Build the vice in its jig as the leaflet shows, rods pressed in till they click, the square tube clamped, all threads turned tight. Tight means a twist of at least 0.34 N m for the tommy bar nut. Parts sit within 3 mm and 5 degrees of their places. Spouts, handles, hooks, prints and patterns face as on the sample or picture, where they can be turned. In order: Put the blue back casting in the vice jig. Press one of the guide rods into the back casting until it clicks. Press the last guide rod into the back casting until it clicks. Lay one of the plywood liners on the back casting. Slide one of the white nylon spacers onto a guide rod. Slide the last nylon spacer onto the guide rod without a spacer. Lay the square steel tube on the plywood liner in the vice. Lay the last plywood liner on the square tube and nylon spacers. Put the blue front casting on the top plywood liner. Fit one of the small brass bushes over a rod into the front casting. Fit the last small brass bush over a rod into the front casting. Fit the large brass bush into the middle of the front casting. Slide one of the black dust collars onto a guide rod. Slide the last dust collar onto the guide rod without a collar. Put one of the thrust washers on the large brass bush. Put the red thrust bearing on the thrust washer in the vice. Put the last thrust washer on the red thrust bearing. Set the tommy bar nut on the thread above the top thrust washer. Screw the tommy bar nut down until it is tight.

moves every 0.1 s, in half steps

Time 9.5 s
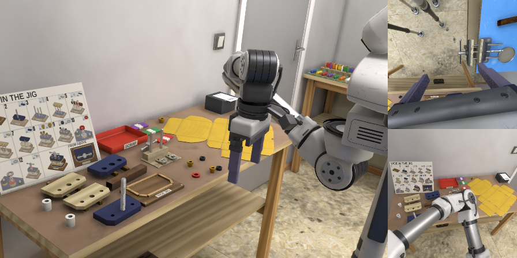C521 R532603463500600499449499414110e537572550

hold
B504498500
B513492500
B526484500
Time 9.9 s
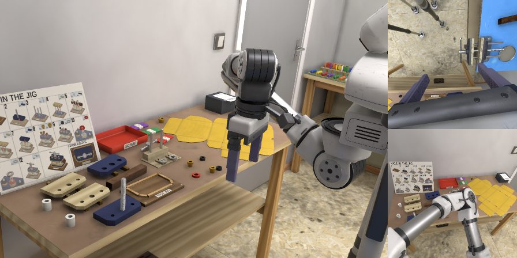C521 R530603466500600499449499414110e536572552

B538476500
B547470500
B552467500
B553467500
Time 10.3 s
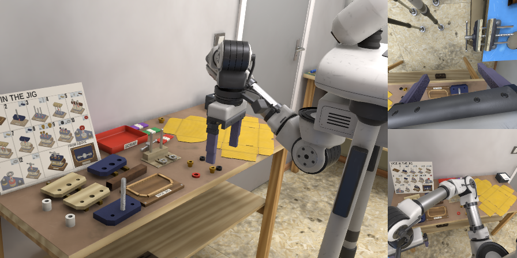C521 R519603487500600499449499414110e526572570

B550469500
B542474500
B532480500
B520488500
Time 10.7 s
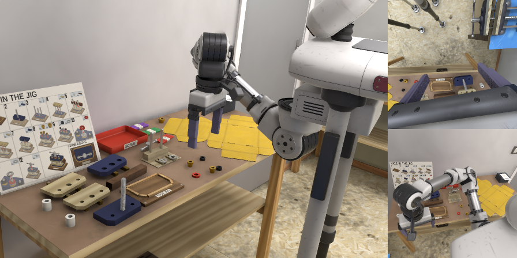C521 R510603505500600499449499414110e516572589

hold
hold
hold
hold
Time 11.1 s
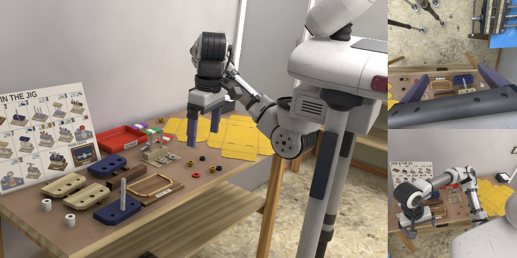C521 R510603505500600499449499414110e515572591

hold
hold
hold
R494494502500508500460
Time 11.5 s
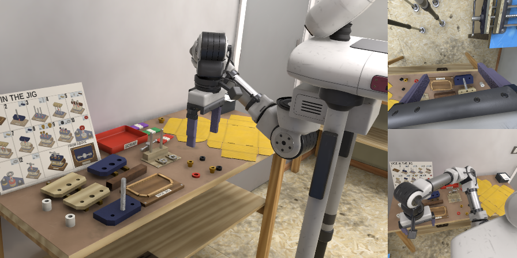C521 R510603505500600499449499414110e515572591

R485490505500520500460
R473494508500536500460
R463504509500552500500
R454514513500566500500e507500508
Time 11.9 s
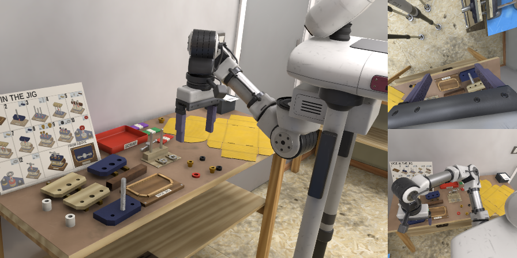C521 R504602507500600499426500433090e518569592

R448520515500574500460e501508508
R446526515500576500460e503504508
R446526515501576502469e498510505
R447524513501576502500e497508503
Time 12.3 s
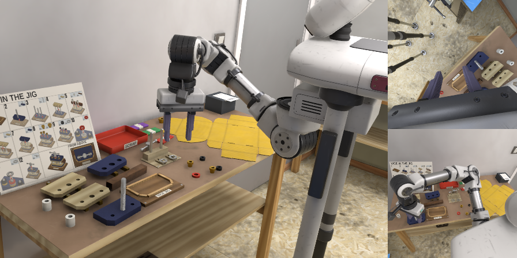C521 R493607510500600500402500481039e518571594

R445526514500576500500e492514503
R446526515500576500500e492516503
R448528515500574500500e496510501
R454530513501568502500e496506499
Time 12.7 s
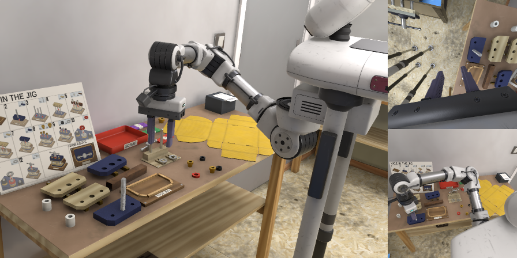C521 R481613513500600500406501534039e517573594

R459528511501558502500e487520500
R473528508500540500500e486526503
R483526506500524500500e492518503
R494516502
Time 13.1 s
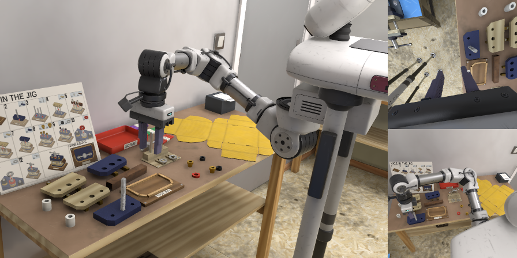C521 R476619515500600500418500558039e514577595

R500506500501504502500
R500500500
R500498500500500500500
R498498501
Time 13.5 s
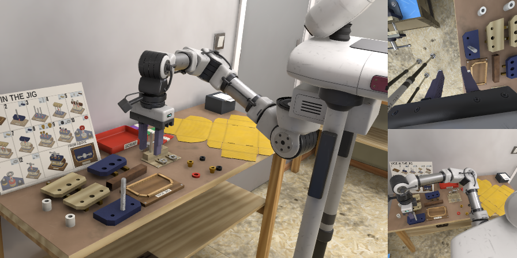C521 R476619515500600500419500558039e515577595

R491496505
R481498511
R465514521
R451534530500502500500
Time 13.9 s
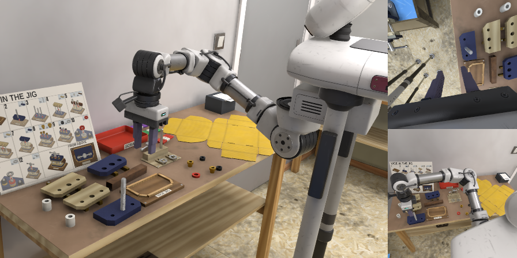C521 R471620518500600500419500558039e514578595

R440552539
R440562539498502501500
R450566531
R466562523
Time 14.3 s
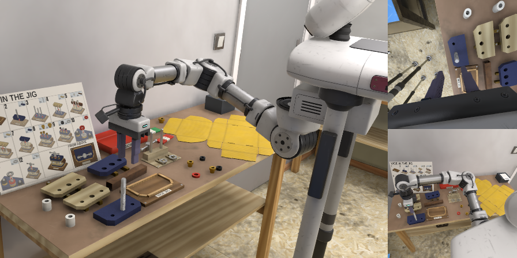C521 R460633525500600499419501559039e513586598

R481548511
R491532505
R498516501
R500506500
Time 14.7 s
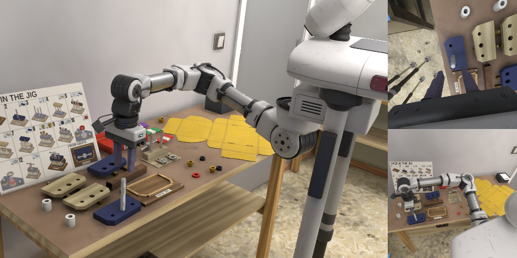C521 R458639526500600499419500559039e512589599

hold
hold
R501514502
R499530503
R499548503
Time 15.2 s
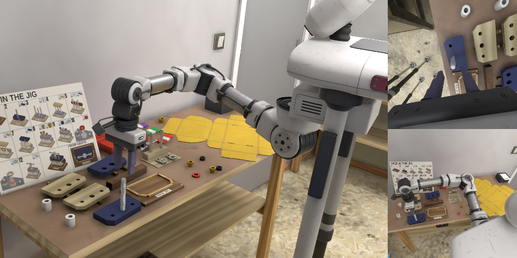C521 R458642527500600499419500559039e512591599

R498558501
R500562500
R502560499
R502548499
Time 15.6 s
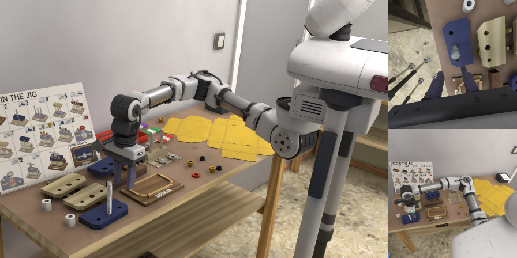C521 R458654527500600500419500559039e511596600

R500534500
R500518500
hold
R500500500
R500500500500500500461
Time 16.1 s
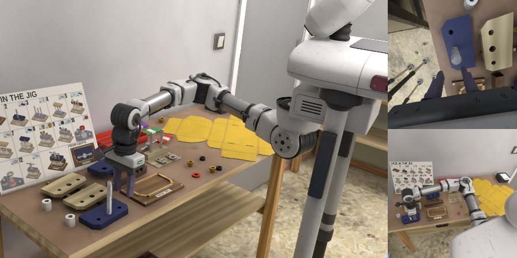C521 R458659527500600500419500559039e511599600

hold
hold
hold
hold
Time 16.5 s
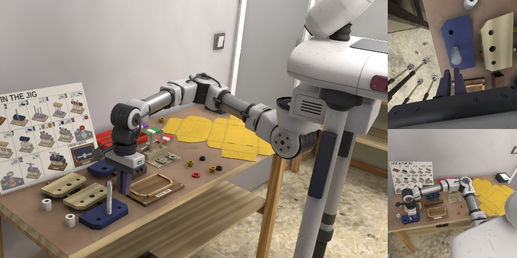C521 R458659527500600500419500559002e511599600

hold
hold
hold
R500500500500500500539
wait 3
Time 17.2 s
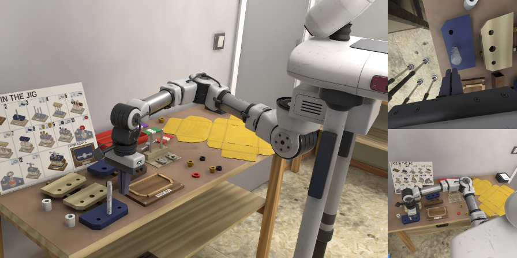C521 R458659527500600500419500559009e511599600

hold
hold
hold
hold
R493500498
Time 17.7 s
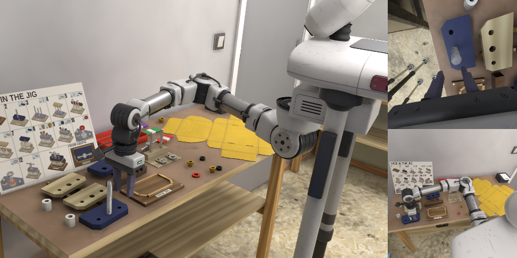C521 R458659527500600500419500559039e511599600

R479498495
R468498488
R463498481
R468498476
